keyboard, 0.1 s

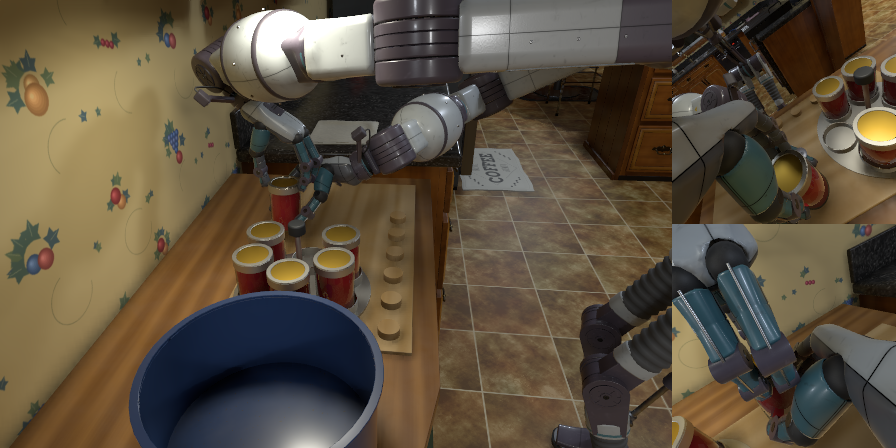R -118 484 900, -60 60 -53, -66 1 75, 58, tips 20 18 153, 30 97 155, 5 97 155. L -119 409 901, -1 100 -1, -98 0 20, 60, tips 23 -16 153, 34 -97 155, 9 -96 155. Base. Camera 551, -2 50 87, 100 4 0

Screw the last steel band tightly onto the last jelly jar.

R> x15 L> thumb 0 4 0 index 0 -2 0 middle 0 -2 0
